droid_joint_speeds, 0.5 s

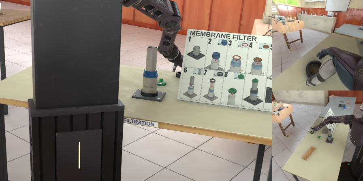R joints 52 59 -95 47 33 -42 159, 468 -627 830, 54 -20 -82, -35 -94 0, 72, tips 13 -3 105, 20 82 106, 6 82 106, -9 33 56, -18 33 50. Torso joints 743. Base. Camera -1189 207 1342, 89 -32 -32, -32 -94 5

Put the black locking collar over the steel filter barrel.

[-0.05, -0.08, 0.01, -0.13, 0.01, 0.06, 0.00, 0.10, 0.000, 0.000, 0.000, 0.000, 0.000, 0.000, 0.000, 0.000, 0.000, 0.000, 0.000, 0.000, 0.000, 0.000, 0.000, 0.000, 0.000, 0.000, 0.000]
